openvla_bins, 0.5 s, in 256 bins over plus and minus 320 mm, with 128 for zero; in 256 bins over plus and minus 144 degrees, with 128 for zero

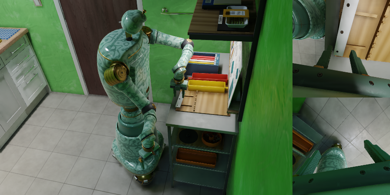R 25 365 1506, 10 75 65, -76 48 -44, 110. L 224 -14 1772, 9 75 65, 94 15 -31, 44. Base. Camera 1255, -10 -75 -65

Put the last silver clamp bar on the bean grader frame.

128 128 128 128 128 128 255 132 140 145 128 128 128 103 128 128 128
